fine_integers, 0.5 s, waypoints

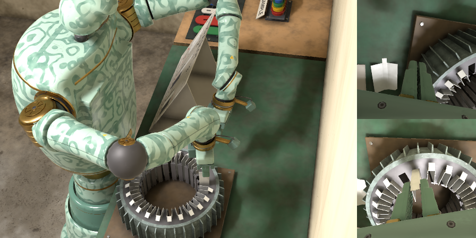R 442 -71 158, 1 1 -100, 39 -92 -1, 14. L 421 91 114, -5 -30 -95, 8 -95 30, 2. Base. Camera 824 -1024 1448, -30 63 -72, 93 37 -6
44157,-7099,15780,-30680,-6204,-156,1406,42128,9095,11384,28337,1086,-890,200,0,0,0

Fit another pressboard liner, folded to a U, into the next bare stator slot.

44141,-7111,11993,-30681,-6197,-181,2906,42178,9101,11343,28369,1001,-731,600,10,-18,-3
